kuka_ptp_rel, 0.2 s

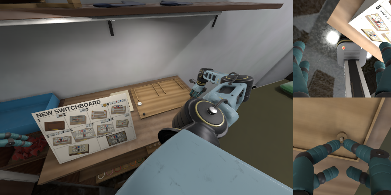R joints 101 113 -124 54 -79 67 -129, 109 -760 49, 0 -1 -100, -36 -93 1, 3, tips 18 -10 130, 19 9 130, -19 14 109, -19 -13 109. L joints 117 30 -115 84 -65 83 -42, 522 142 271, 0 0 -100, 0 -100 0, 112, tips 19 66 131, 19 -66 131, -19 -66 131, -19 66 131. Torso joints 704. Base. Head -54 46. Camera 99 -68 625, 40 -57 -72, -81 -58 0

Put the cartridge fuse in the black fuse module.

R: PTP_REL {A1 -3.36, A2 1.78, A3 5.41, A4 4.46, A5 -1.98, A6 1.74, A7 2.74}
R: GRIP(0.0)
